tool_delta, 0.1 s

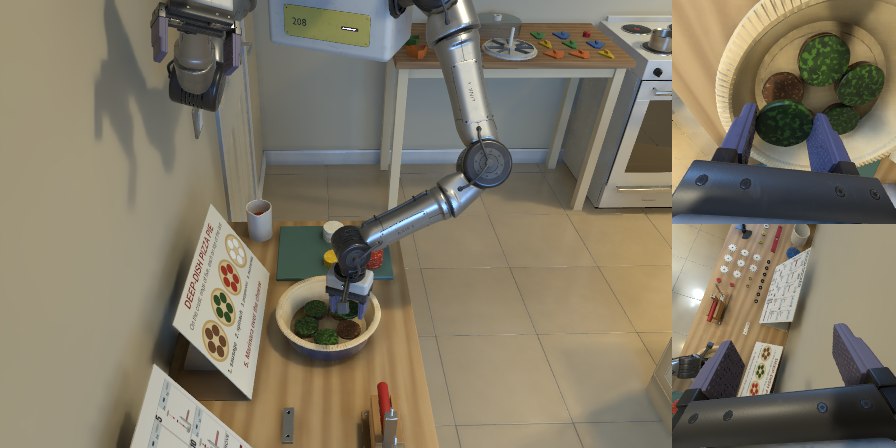R -199 317 828, 4 70 -71, -85 -35 -40, 94. L 39 953 961, 0 100 0, -94 0 34, 54. Base. Camera 1044, 1 60 80, 100 -1 0

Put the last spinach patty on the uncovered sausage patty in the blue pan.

R500500500 L500500511500500500499 B500500500
